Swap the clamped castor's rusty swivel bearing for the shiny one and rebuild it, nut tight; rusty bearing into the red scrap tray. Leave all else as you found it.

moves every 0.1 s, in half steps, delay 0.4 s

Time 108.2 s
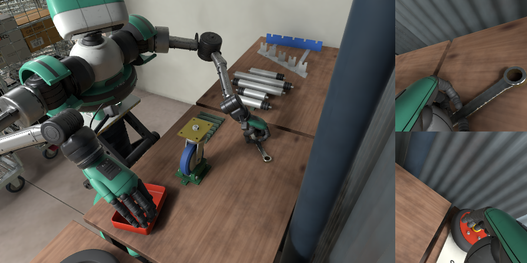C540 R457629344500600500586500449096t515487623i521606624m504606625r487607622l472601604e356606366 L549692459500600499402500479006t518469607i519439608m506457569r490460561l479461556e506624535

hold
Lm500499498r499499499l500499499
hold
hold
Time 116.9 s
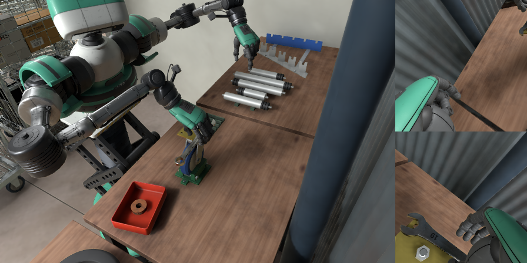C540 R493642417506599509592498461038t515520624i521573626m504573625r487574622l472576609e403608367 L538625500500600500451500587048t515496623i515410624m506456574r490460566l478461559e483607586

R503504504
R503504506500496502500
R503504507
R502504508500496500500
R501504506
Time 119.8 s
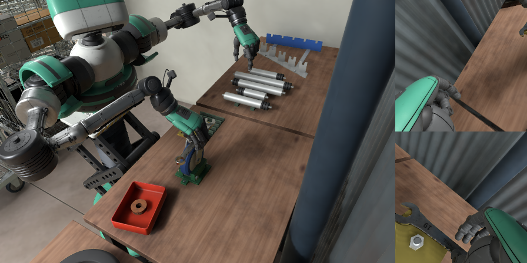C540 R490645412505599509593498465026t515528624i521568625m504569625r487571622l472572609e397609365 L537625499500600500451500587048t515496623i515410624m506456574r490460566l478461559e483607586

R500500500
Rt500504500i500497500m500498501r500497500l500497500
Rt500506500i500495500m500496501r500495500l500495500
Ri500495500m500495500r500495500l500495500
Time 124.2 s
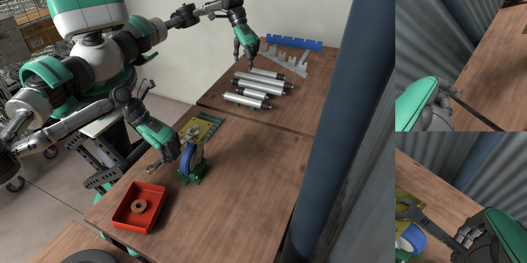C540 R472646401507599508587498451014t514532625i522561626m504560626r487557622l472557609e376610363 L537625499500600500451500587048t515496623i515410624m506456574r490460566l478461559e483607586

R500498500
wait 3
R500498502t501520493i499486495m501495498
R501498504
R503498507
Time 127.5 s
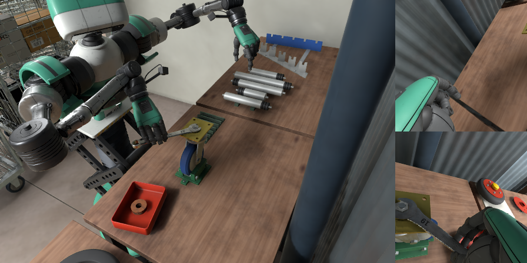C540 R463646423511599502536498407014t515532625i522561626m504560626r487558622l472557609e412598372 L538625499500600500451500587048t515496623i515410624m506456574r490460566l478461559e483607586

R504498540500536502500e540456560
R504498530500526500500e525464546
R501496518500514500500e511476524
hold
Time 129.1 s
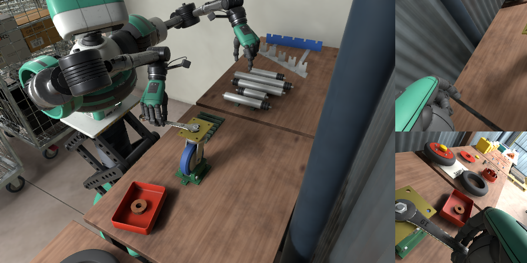C540 R464647443509599493464497407013t514533624i520562626m504561626r487559623l472557609e434576402 L537625499500600500451500587048t515496623i515410624m506456574r490460566l478461559e483607586

R519500527502524500500e516516517
R514500518e509514506
R508498511502504498500e504508501
hold
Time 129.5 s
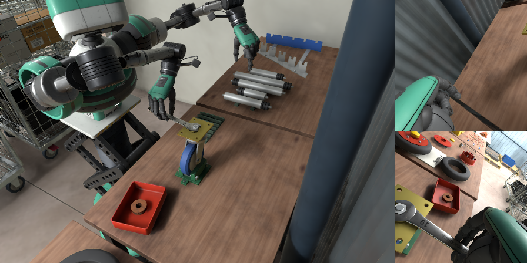C540 R468647450507599491442497419014t514533624i520562626m504562626r487560623l472557609e438578408 L537625499500600500451500587048t515496623i515410624m506456574r490460566l478461559e483607586

Rt503516494i500484494m500492496r502492497
R503500507
R501498504502494500500 L506500511
R496496501502490500500e491484498 L512498520
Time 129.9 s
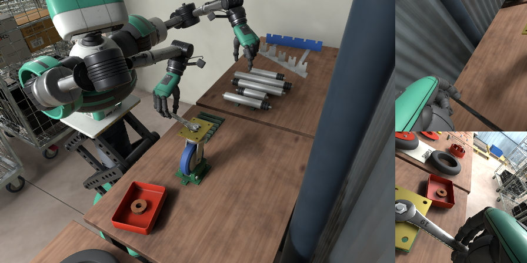C540 R470647452506599490433497426014t514534624i520563626m504562626r486560623l472557609e441580410 L537625499500600500451500587048t515496623i515410624m506456574r490460566l478461559e483607586

R493496497502486500500m501493498r500494498e485474497 L521494535
R493496493502486500500 L528492550
R493498495t502519494i500486495m500496499r500497499e491488494 L537490564
R496496499e494488499 L543486575
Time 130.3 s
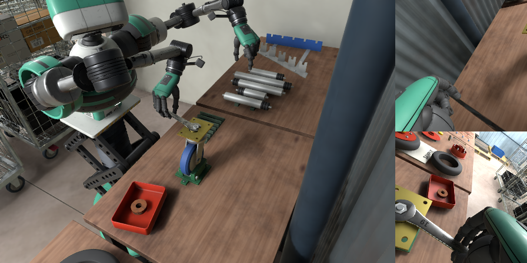C540 R470646452507599491436498423014t515532624i520562625m504561625r488559622l472557609e440579410 L539625501500600500451500587048t515496623i515410624m506456574r490460566l478461559e483607586

R489496504e497490505 L546486579
R481494510e494482509 L546488579
R474482515e487468515 L540488570
R473468517e477452521 L533490557
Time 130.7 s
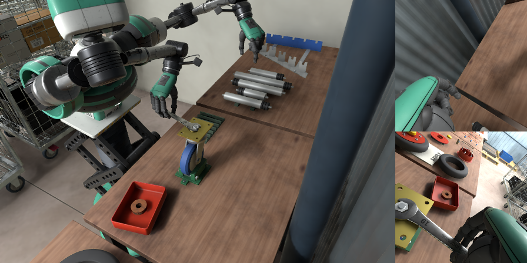C540 R469646451508599492441498419014t515531625i521561625m504559625r487557622l472557609e438576409 L546622514500600500451500587048t515496623i515410624m506456574r490460566l478461559e480606589

R488452510500494502500e470444526 L522492539
R513444502500486502500e474454521 L512494522
R540460498501470504500e494488509 L506498509
R562482496501454504500e517524495
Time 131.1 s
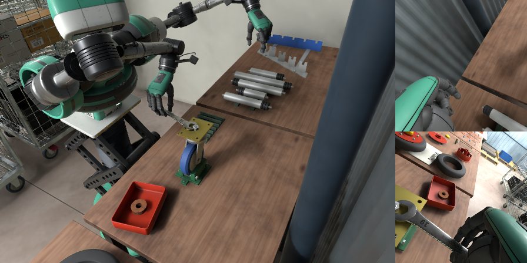C540 R464643453508599492441498419014t515531625i521561625m504559625r487557622l472557609e435569412 L555620529500600500451500587048t515496623i515410624m506456574r490460566l478461559e480606589

R573496496501446506500t501520493e526540489
R577496498501446506500e525540491
R575496498503444504500e517530493
R573496498503444504500
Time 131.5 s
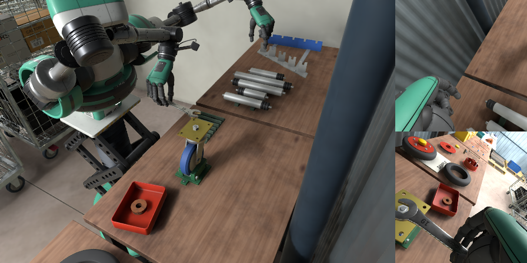C540 R469635454507600494455498411014t515531625i521561625m504559625r487557622l472557609e432564415 L557620532500600500451500587048t515496623i515410624m506456574r490460566l478461559e480606588

R575496498502444502500
R575498498502444502500e508522486 L498498500
R575498498502444502500e509528482
R573500496502444500500e505522483
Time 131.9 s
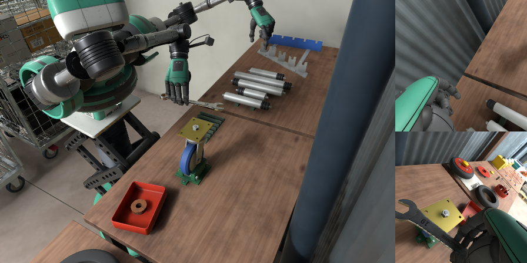C540 R485634453504600498494498400014t515531625i521561625m504559625r487557622l472557609e437572413 L557620532500600500451500587048t515496623i515410624m506456574r490460566l478461559e480606588

R573498496504444497500
R573498498504444497500t500520493
R571500499506444497500
R569502499505444495500
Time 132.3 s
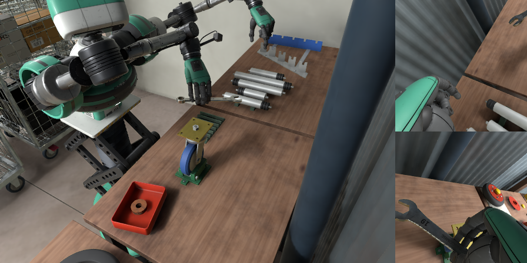C540 R501634453501600500535500406014t515531625i521561625m504559625r487557622l472557609e439576411 L557620532500600500451500587048t515496623i515410624m506456574r490460566l478461559e480606588

R569500497507444495500
R569502497507444495500
R569502497507444493500
R569502497507444493500
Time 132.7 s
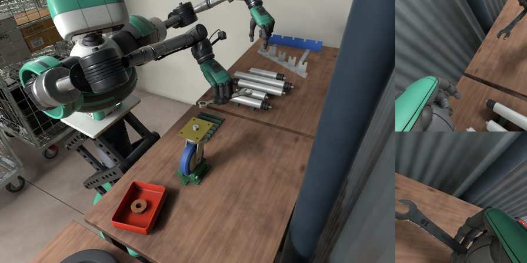C540 R518634452502600503573501431014t515531624i521561625m504559625r487557622l472557609e439580407 L557620532500600500451500587048t515496623i515410624m506456574r490460566l478461559e480606588

R569502497509444494500
R569504499509444494500
R567510497507446493500
R561524499507450493500
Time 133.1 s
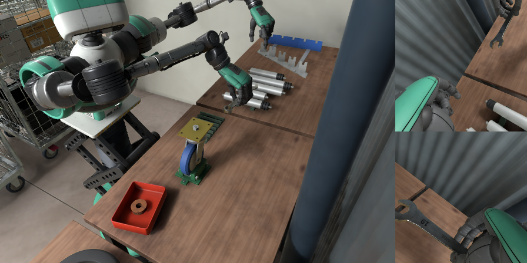C540 R531634452502600507592501462014t515531624i521561625m504559625r487557622l472557609e440585404 L557620532500600500451500587048t515496623i515410624m506456574r490460566l478461559e480606588

R545552500507464495500
R526578499506480497500
R512592500502490498500
R502598500
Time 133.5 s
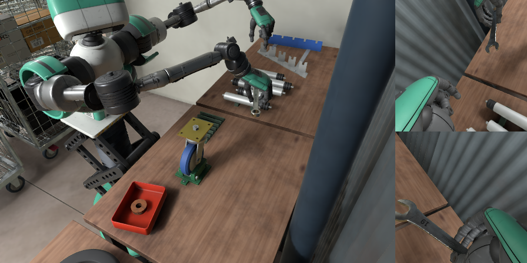C540 R547637451501599513600499505014t515531624i521561625m504559625r487557622l472557609e445597408 L557620532500600500451500587048t515496623i515410624m506456574r490460566l478461559e480606588

R500600500
R500600500
R500596502
R500590500
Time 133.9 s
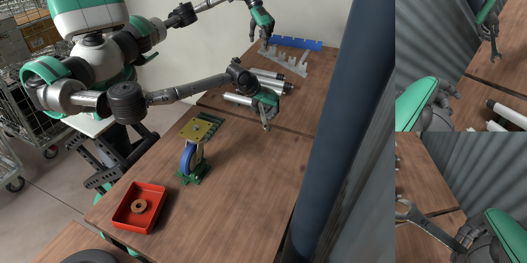C540 R550653451500599514599497515014t515531624i521561625m504559625r487557622l472557609e447606410 L557620532500600500451500587048t515496623i515410624m506456574r490460566l478461559e480606588

R498570500
R498550500
R500534500
R500526500
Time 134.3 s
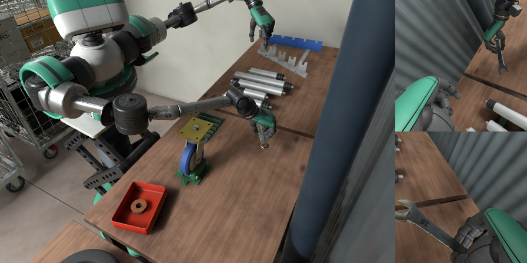C540 R551677451501599515599497515014t515531624i521561625m504559625r487557622l472557609e447619412 L557620532500600500451500587048t515496623i515410624m506456574r490460566l478461559e480606588

R500522500
R500518500
hold
hold
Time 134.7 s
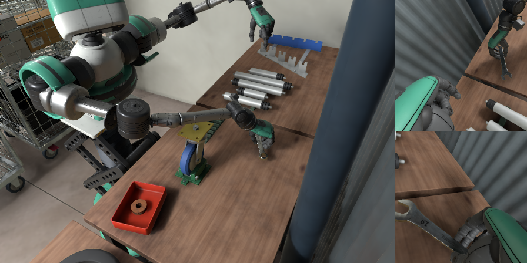C540 R550685451501599515599497515014t515531624i521561625m504559625r487557622l472557609e447623414 L557620532500600500451500587048t515496623i515410624m506456574r490460566l478461559e480606588

hold
hold
hold
R500500498502500500500
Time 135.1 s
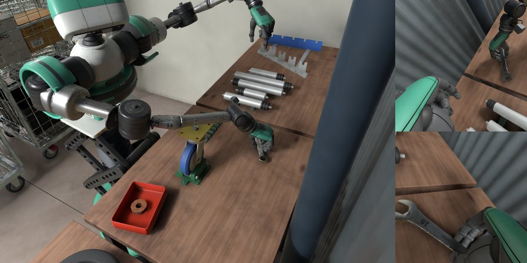C540 R550688451501599514599497515014t515531624i521561625m504559625r487557622l472557609e447625416 L557620532500600500451500587048t515496623i515410624m506456574r490460566l478461559e480606588

hold
hold
Rt500515495i500489496m501498499r500498499
Rt500505499i500496499m500499500r500499500
Rt500499500i500501500m500501500r500501500l500501500
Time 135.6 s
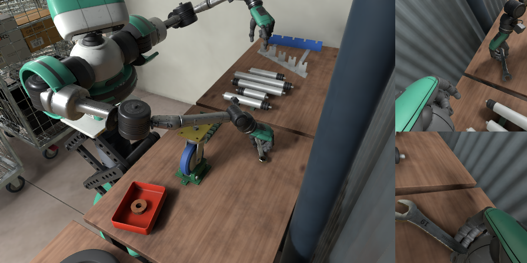C540 R551688451501599515599497515014t515531624i521561625m504559625r487557622l472557609e447625415 L557620532500600500451500587048t515496623i515410624m506456574r490460566l478461559e480606588

Ri500502500r500502500l500502500
Rt500499500i500502500m500503500r500503500l500503500
Rt500499500i500502500m500503500r500503500l500503500
Rt500495499i500505500m500508500r500507500l500507500
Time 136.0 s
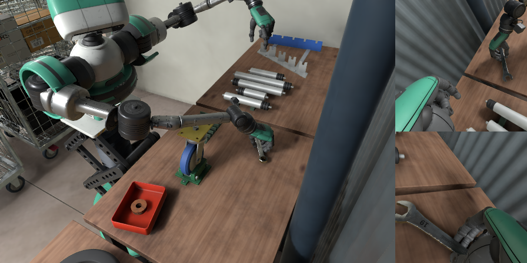C540 R551688451501599515599497515015t515530625i521561625m504559625r487557622l472557609e447625415 L557620532500600500451500587048t515496623i515410624m506456574r490460566l478461559e480606588

Rr500509500l499511500
Rt500497500l500509500
hold
R498498500t501501500
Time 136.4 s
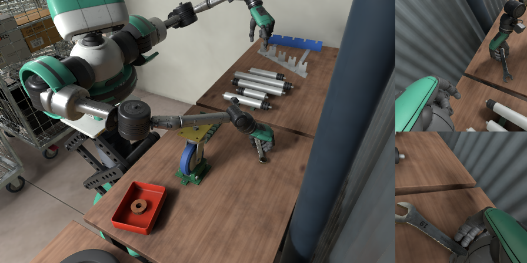C540 R551688451501599515599497515020t515528625i521564625m504562625r487561622l472560609e447625415 L557620532500600500451500587048t515496623i515410624m506456574r490460566l478461559e480606588

R498488500
R500476498t500498500i500503500m500503500r500503500l500503500
R497464496t500492500i500509500m500508500r500508500l500509500
R495452493t500489500i500512500m500511500r500511500l500512500
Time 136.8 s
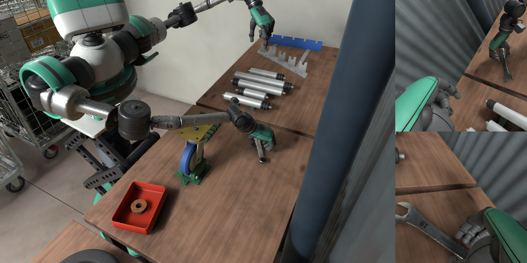C540 R550688451501599515599497515028t515524624i521568625m504568625r487569622l472570609e447625415 L557620532500600500451500587048t515496623i515410624m506456574r490460566l478461559e480606588

R488436480t500491500l500508500
R482424471
R479412463
R476406462
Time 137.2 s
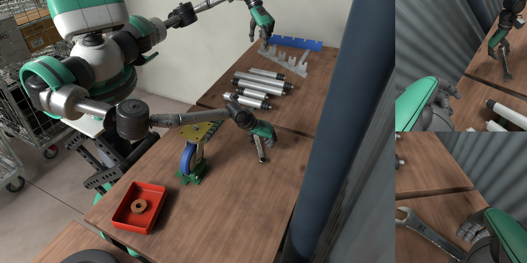C540 R550681450501599515599497515043t515518624i521576625m504576625r487577622l472579610e446621412 L557620532500600500451500587048t515496623i515410624m506456574r490460566l478461559e480606588

R477414466
R480426471
R488448480
R493468487
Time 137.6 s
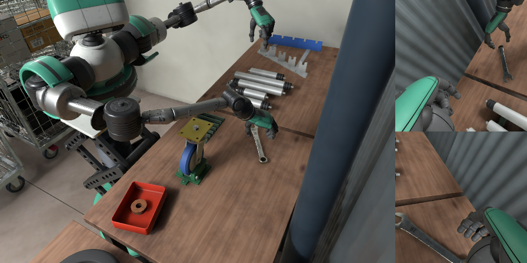C540 R547666444502599515599496515052t515513624i521580625m504580625r487580622l472582609e444614403 L557620532500600500451500587048t515496623i515410624m506456574r490460566l478461559e480606588

R497488494
hold
R498498500
hold
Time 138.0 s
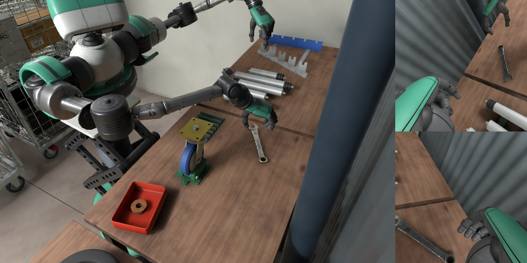C540 R543651439501599515599496515052t515513624i521580625m504580625r487580622l472582609e440607396 L557620532500600500451500587048t515496623i515410624m506456574r490460566l478461559e480606588

hold
hold
hold
R500500500
hold
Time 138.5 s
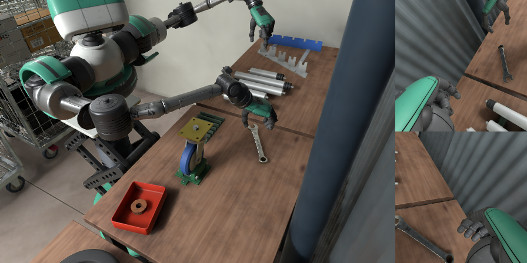C540 R543651438501599515599497515052t515513624i521580625m504580625r487580622l472582609e439606395 L557620532500600500451500587048t515496623i515410624m506456574r490460566l478461559e480606588

hold
hold
hold
hold
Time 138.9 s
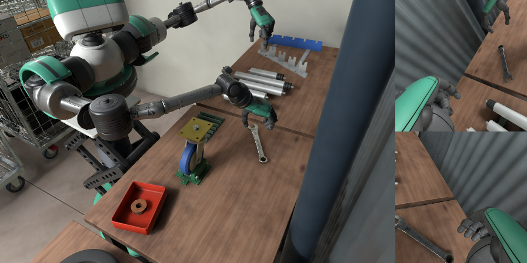C540 R543651438501599515599497515052t515513624i521580625m504580625r487580622l472582609e439606395 L557620532500600500451500587048t515496623i515410624m506456574r490460566l478461559e480606588

hold
hold
hold
hold
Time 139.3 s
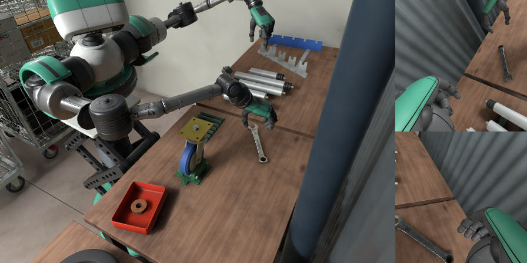C540 R543651438501599515599497515052t515513624i521580625m504580625r487580622l472582609e439606396 L557620532500600500451500587048t515496623i515410624m506456574r490460566l478461559e480606588

done
